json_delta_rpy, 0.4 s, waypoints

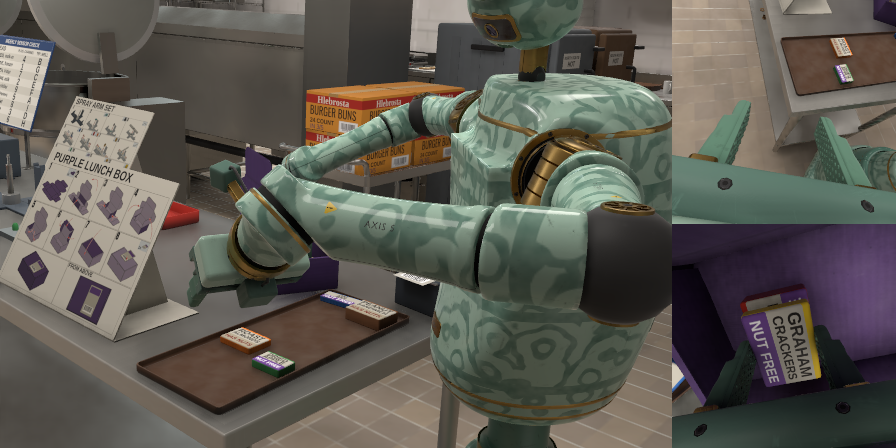R 359 -501 945, 0 0 -100, 35 -94 0, 54. L 443 273 1173, 33 -70 -63, -91 -42 -1, 60. Base. Camera 360 1103 1498, -4 -96 -28, -100 3 4

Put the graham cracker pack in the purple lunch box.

{"right": {"position": {"x": 0.6, "y": -0.1, "z": 6.5}, "grip": 0.63}, "left": {"position": {"x": 0.3, "y": 0.2, "z": -0.2}}}
